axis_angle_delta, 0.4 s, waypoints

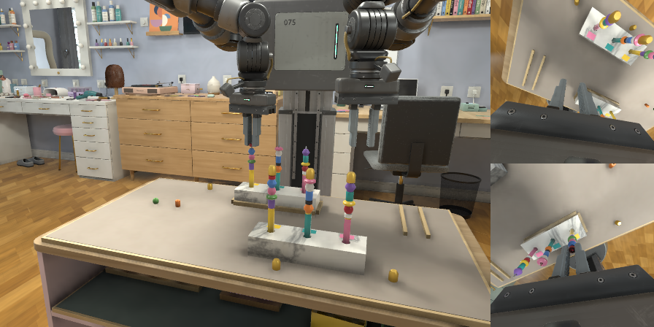R 407 -135 175, -1 -1 -100, -39 -92 1, 12. L 568 111 216, 0 0 -100, 9 -100 0, 24. Base. Camera 1315 2 355, -95 -16 -25, -17 99 0

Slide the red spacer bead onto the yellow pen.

right position: 0.0 0.0 -0.4; gripper: 2.4
left position: 0.0 0.0 0.0; rotation: -0.74 -0.68 0.00 0.1
base: 0.0 0.0 0.0
